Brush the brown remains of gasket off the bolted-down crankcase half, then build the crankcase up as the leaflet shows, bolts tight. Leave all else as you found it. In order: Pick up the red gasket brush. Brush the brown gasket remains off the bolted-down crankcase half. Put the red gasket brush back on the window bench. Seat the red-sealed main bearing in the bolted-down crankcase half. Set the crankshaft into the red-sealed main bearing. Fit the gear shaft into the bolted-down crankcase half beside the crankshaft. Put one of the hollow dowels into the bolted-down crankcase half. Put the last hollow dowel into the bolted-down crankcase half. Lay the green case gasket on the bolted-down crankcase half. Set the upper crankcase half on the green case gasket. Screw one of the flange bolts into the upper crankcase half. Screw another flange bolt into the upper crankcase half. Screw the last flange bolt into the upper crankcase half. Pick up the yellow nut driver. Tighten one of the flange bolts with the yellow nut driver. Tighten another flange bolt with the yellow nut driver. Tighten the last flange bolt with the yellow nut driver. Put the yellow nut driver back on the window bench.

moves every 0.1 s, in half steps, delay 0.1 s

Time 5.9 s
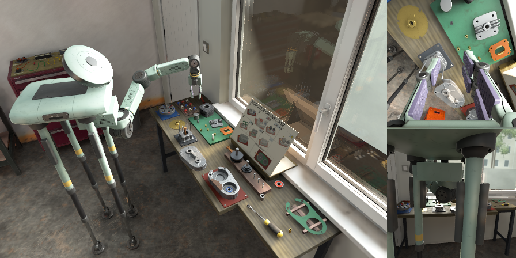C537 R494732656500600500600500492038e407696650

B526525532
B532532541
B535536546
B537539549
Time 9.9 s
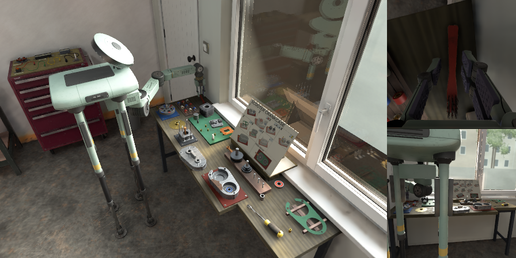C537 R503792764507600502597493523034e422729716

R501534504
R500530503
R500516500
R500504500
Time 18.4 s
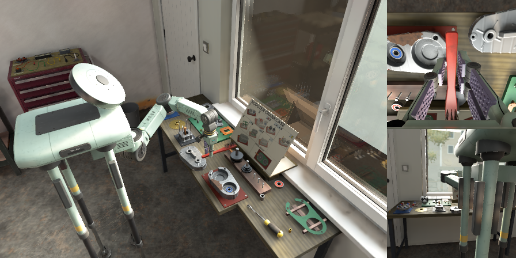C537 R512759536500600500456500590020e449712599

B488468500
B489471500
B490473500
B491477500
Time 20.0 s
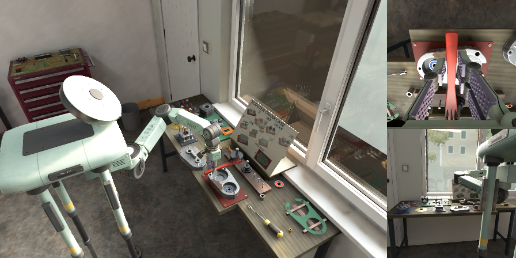C537 R514760506502600495457505590020e449715571

R490548492436500469500
R490548492432500467500
R489548491428498466500
R490548492429498467500
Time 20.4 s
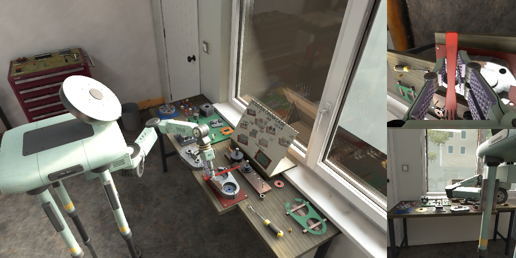C537 R512770505523585452463553576020e427748581

R490546492435500467500
R492544494442500472500
R493536495456500478500
R496528496475500488500
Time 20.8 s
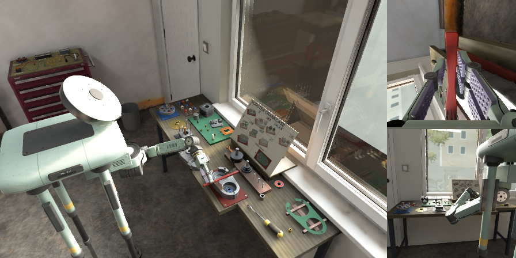C537 R510780504540544419481590539020e404790566

R497522497490500495500
R499520499
R500518500
R500512500
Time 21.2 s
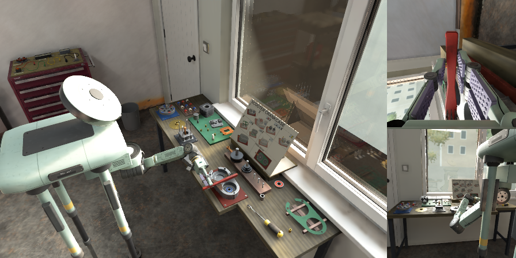C537 R510786503542531415486595527020e400800557

hold
hold
R500500500500500500525
hold
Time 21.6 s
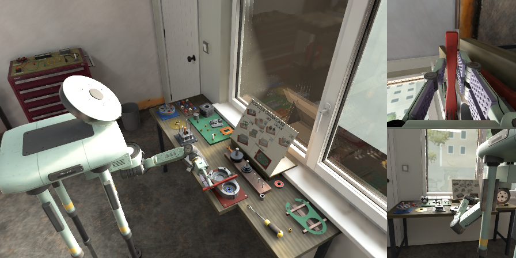C537 R510787503542531415487595528020e399800556

hold
hold
hold
hold
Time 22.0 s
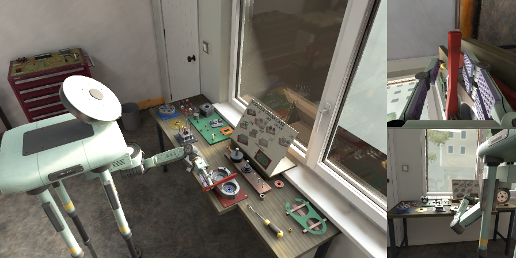C537 R510787503542531415487595528044e399801556

hold
hold
R500500503517500509500
R498498504535500517500
R499496501546500523500
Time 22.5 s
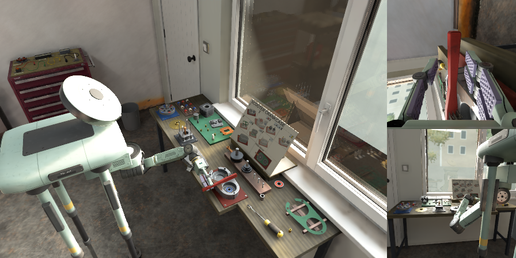C537 R510787503541536416484593532045e400798559

R500498500553500525500
R501498499556500525500
R502498496554500526500
R500498494555500528500
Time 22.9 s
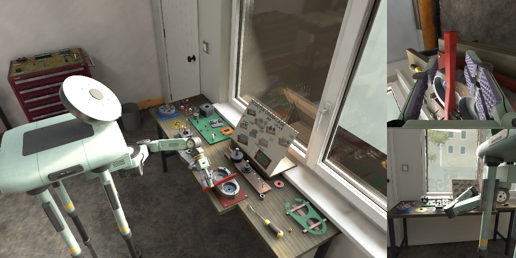C537 R510787503531571437469570564045e412773575

R502498496554500526500
R503500494554500526500
R504500496554500526500
R514500501547500522500
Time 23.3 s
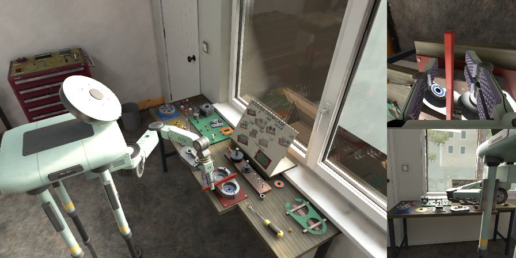C537 R510787502513595473458530586045e437745579

R522500507536500519483
R531500513521500511500
R535500517
R532500517
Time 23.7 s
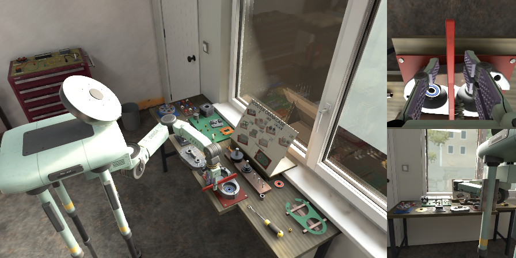C537 R515787503500600500456500590039e455731571

R529500514
R518502508
hold
hold
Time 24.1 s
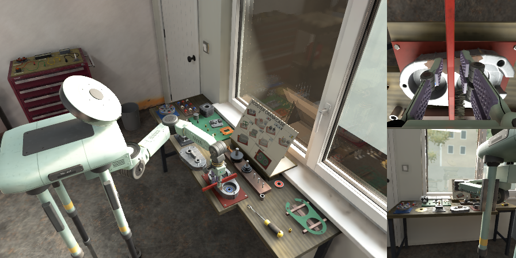C537 R521787506499600500456500590028e457731570

hold
R500500500500500500472
hold
hold
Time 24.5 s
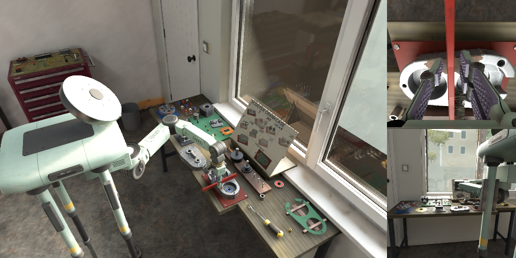C537 R521787506500600500456500590027e457731570

hold
hold
hold
hold
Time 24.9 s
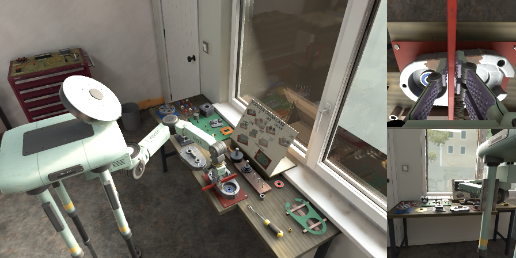C537 R521787506500600500456500590011e457731570

hold
hold
hold
hold
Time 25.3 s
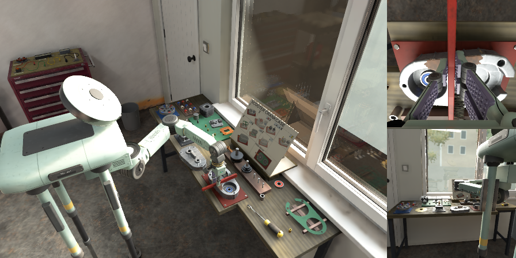C537 R521787506500600500456500590010e457731570

hold
hold
hold
R500490500
R500476500
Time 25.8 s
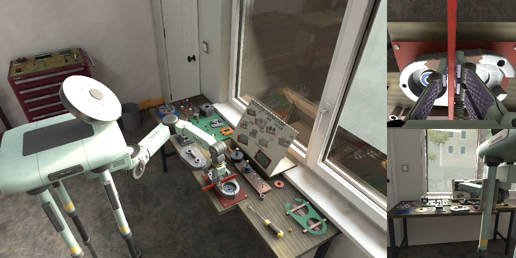C537 R521787506500600500456500590010e457731570

R497466494492500494500
R489462483475500488500
R483470472460500483500
R480484467450502478500
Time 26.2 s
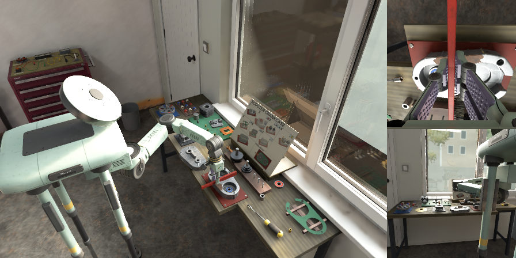C537 R519779504506599487457514589010e453731572

R479494462444502475500
R478498461442500475500
R478502461442500475500
R478506461442502472500
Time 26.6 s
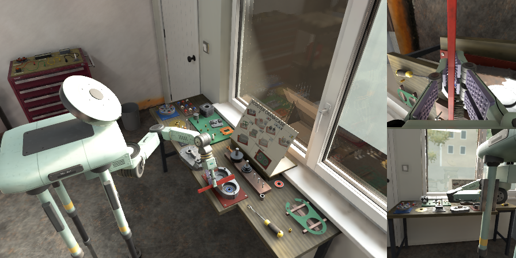C537 R515778496523583449464556574010e434753579

R476510462443502473500
R478512464444502475500
R479516465449502476500e418644410
R483518472458500481500e435616408
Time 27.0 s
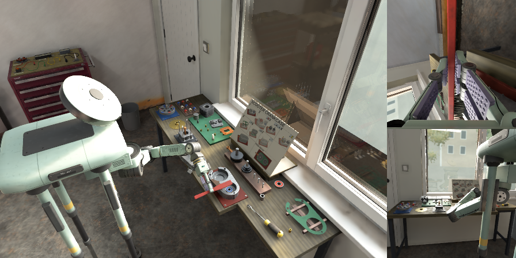C537 R510780487536547420480588543010e413785569

R488520481471500489500e455574430
R495522491487502495500e477532466
R497518497
hold
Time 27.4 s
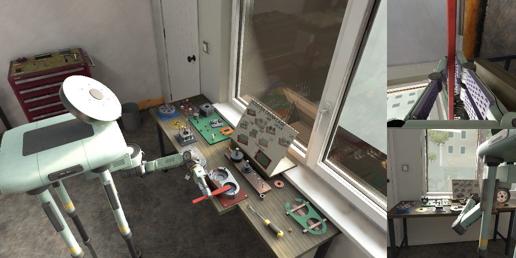C537 R507784484539529413488596526010e402803554

R500506500
hold
hold
R495504510
R486504529
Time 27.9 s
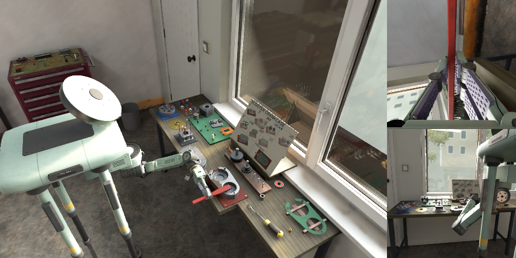C537 R507785484539529413489596526010e402804553

R478504550
R470504562
R467504568
R467504571
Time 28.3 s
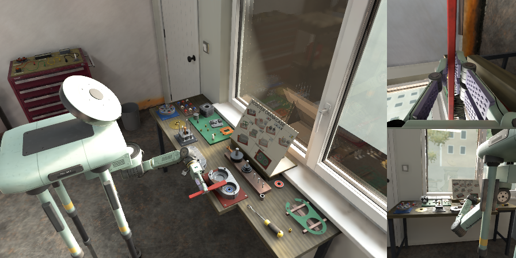C537 R502785495539528412489596526010e396803553

R469504569
R467504571
R469504567
R473504560
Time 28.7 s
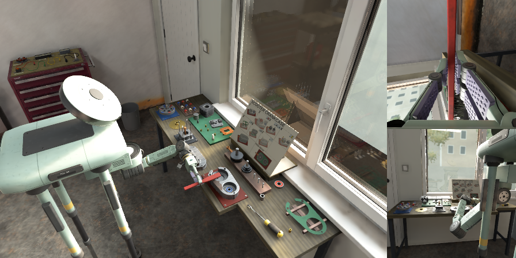C537 R495785509539528413489596526010e388801553

R486504529
R505504490
R520504457
R530504438
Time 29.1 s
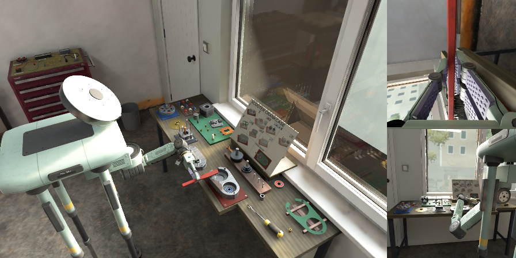C537 R494785512540529413489596526010e385800553

R533504432
R534504431
R533504429
R531504431
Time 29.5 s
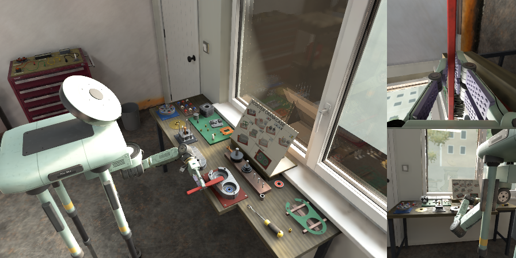C537 R501785498539529413488596527010e392802553

R531502436
R527502443
hold
R495504510
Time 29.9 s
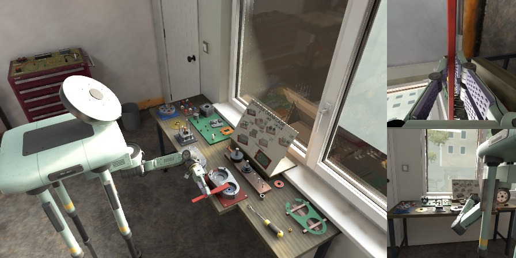C537 R506785486539529413488596527010e401803554

R480504543
R470502562
R467502568
R467504571
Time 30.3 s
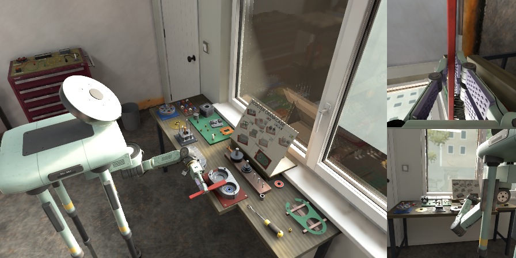C537 R502785495539529413488596526010e396802554

R467504568
R467502571
R469502564
R473504557
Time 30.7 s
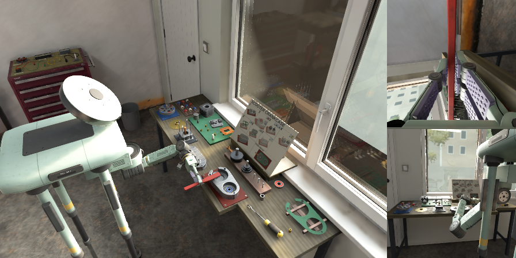C537 R495785509539528413489596526010e388800553

hold
R506502492
R522502458
R530504438
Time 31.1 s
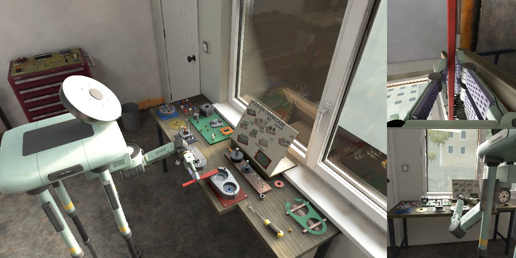C537 R494785512539529413488596526010e385799553

R533504432
R533502432
R533502429
R531504431
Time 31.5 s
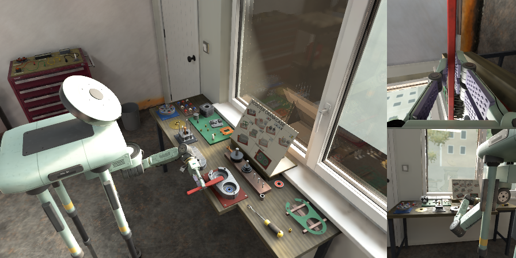C537 R501785498539529413488596527010e392801554

R531502433
R527502443
R519502461
R508502482
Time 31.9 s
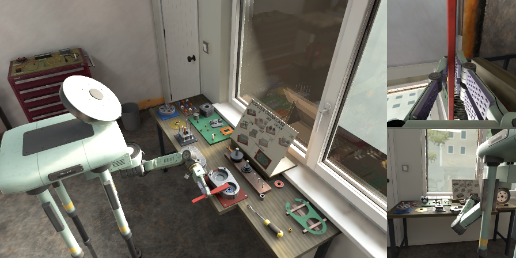C537 R507785485539529413488596527010e401802555

hold
hold
R500486500
R501472501504500504500
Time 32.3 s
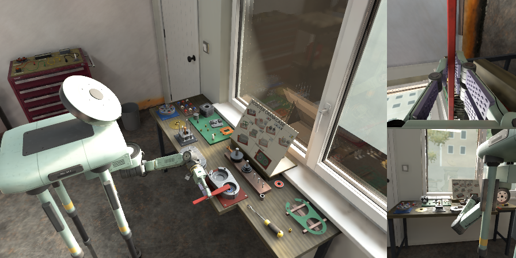C537 R507784484539529413488596526010e402802555

R508462506525500512500
R518458511546500520500
R523460514558498525500e615350590
R525466515563498527500e627334562
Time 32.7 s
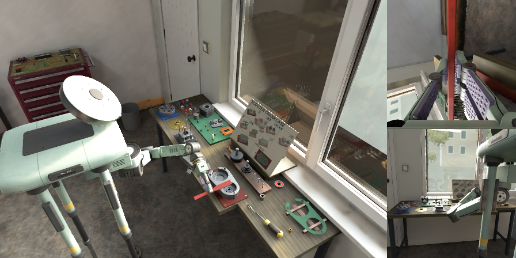C537 R510776486534554423476584549010e414786569

R526466517565498530500e634312534
R526464517569498531500e633302503
R528464518572498532500
R526464520569498531500
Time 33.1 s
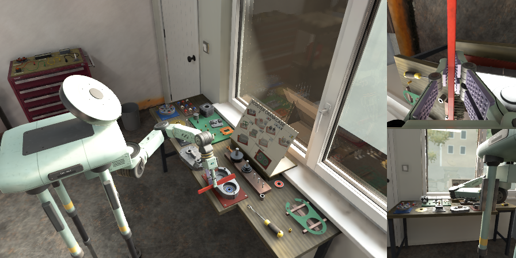C537 R516768489517591462460542582010e443746576

R519458523557490527500
R510452529542480519500
R499468544519458509500
R489488559507436505500
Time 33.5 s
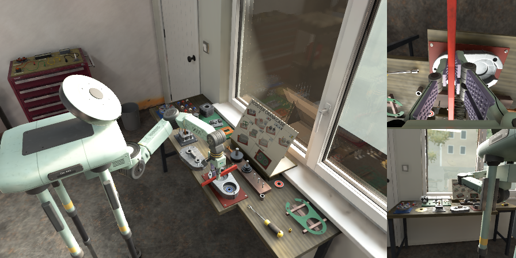C537 R519759495501600499446502584010e462717564

R483500570501424501500
R483502570500420500500
R484502569500420500500
R484500566500424500500
